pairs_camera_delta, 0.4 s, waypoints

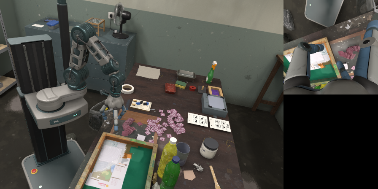R -176 136 1270, -17 84 51, 95 0 31, 64, tips 0 -41 157, 124 0 138, 0 41 158, -124 0 138. Camera 1006, 12 -81 -57

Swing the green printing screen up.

position x=-57 y=+64 z=-61 rotation rx=-9.9 ry=+22.7 rz=+10.7 grip=+1 thumb thumb_x=+0 thumb_y=+0 thumb_z=+0 index index_x=+0 index_y=+0 index_z=+1 middle middle_x=+0 middle_y=+0 middle_z=+0 ring ring_x=+0 ring_y=+0 ring_z=+1
